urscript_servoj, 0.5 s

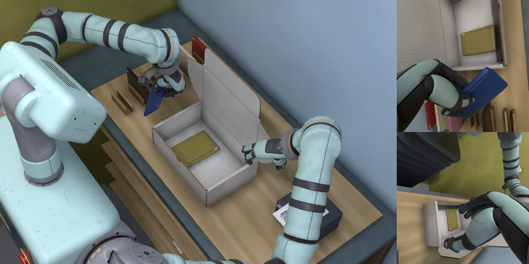R joints 53 31 -15 95 144 -137 -22, 447 -110 251, 20 19 -96, -62 78 3, 51, tips 13 8 105, 18 72 106, 3 71 105. L joints 55 62 -48 117 107 -118 50, 415 260 169, -22 53 -82, -64 55 53, 7, tips 13 -28 105, 18 -48 106, 3 -48 106. Torso joints 332. Base. Camera -113 -625 1334, 36 49 -79, 81 -58 1
servoj([0.9226, 0.5328, -0.2703, 1.6530, 2.5096, -2.3902, -0.3877]) # right
rq_move(93) # right
set_thumb([0.013, 0.008, 0.105]) # right
set_index([0.018, 0.072, 0.106]) # right
set_middle([0.003, 0.071, 0.105]) # right
servoj([0.9561, 1.0879, -0.8371, 2.0338, 1.8630, -2.0647, 0.8751]) # left
rq_move(232) # left
set_thumb([0.013, -0.028, 0.105]) # left
set_index([0.018, -0.048, 0.106]) # left
set_middle([0.003, -0.048, 0.106]) # left
set_torso([0.332])
set_base([0.000, 0.000, 0.0000])

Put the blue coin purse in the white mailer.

servoj([0.9237, 0.5343, -0.2700, 1.6547, 2.5119, -2.3893, -0.3862]) # right
rq_move(91) # right
set_thumb([0.013, 0.007, 0.105]) # right
set_middle([0.003, 0.072, 0.105]) # right
servoj([1.1378, 0.8305, -1.0336, 1.8387, 2.0098, -2.2825, 0.8018]) # left
rq_move(255) # left
set_thumb([0.014, -0.042, 0.100]) # left
set_index([0.017, -0.038, 0.102]) # left
set_middle([0.004, -0.043, 0.103]) # left
set_base([0.000, 0.000, -0.0001])
